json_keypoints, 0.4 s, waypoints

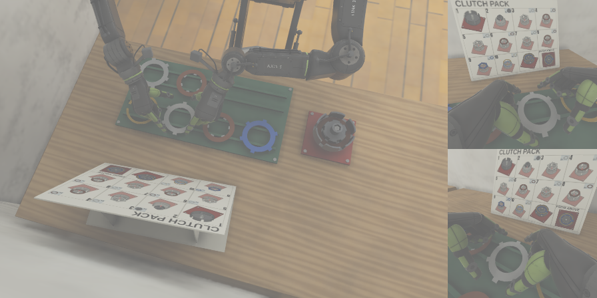R 546 -211 38, -8 57 -82, 99 14 0, 72, tips 15 -12 123, 15 106 124, 6 43 74, -10 40 66, -21 39 59. L 538 -136 42, 8 -57 -82, -99 -13 -1, 71, tips 15 12 123, 16 -104 124, 6 -43 74, -10 -40 66, -21 -39 60. Base. Camera 873 87 881, -29 -11 -95, -25 97 -3
{"right": {"points": [555.4, -279.4, 135.6, 500.6, -216.9, 37.5, 591.6, -204.3, 37.8], "thumb": [14.5, -12.1, 122.9], "index": [14.8, 106.0, 123.5], "middle": [6.0, 43.5, 74.0], "ring": [-9.8, 40.3, 65.7], "little": [-21.4, 39.2, 59.2]}, "left": {"points": [528.4, -67.7, 140.0, 492.9, -141.8, 41.5, 582.8, -130.3, 42.1], "thumb": [14.9, 12.1, 122.9], "index": [15.5, -103.6, 124.4], "middle": [6.3, -43.5, 74.3], "ring": [-9.6, -40.4, 66.1], "little": [-21.1, -39.4, 59.8]}, "base": [0.0, 0.0, 0.000]}

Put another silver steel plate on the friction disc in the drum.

{"right": {"points": [560.6, -275.4, 114.7, 509.9, -213.9, 16.3, 589.4, -200.0, 17.2], "thumb": [14.6, -3.3, 125.1], "index": [14.8, 98.7, 124.8], "middle": [6.0, 43.5, 75.0], "ring": [-9.9, 40.3, 65.3], "little": [-21.2, 39.2, 59.2]}, "left": {"points": [527.5, -74.1, 115.2, 500.7, -148.3, 16.7, 577.7, -135.6, 17.1], "thumb": [15.0, 1.8, 124.1], "index": [15.5, -98.6, 126.5], "middle": [5.3, -43.5, 74.3], "ring": [-10.6, -40.4, 66.1], "little": [-21.1, -38.4, 59.8]}}
